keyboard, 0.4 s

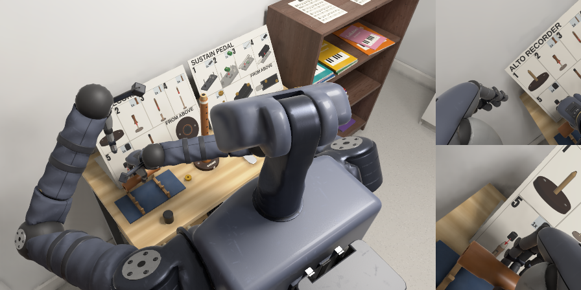R -265 980 744, 0 100 5, -70 -4 71, 24, tips 16 26 124, 21 65 126, 4 65 126, -13 64 121, -28 62 109. L -293 677 648, 0 100 0, 55 0 -83, 96, tips 15 12 123, 21 -106 124, 4 -106 125, -13 -107 122, -28 -104 102. Camera 1813, 0 74 67, 100 0 0

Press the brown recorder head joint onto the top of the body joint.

R> d35 r78 w21 i14 q20 l3 x14
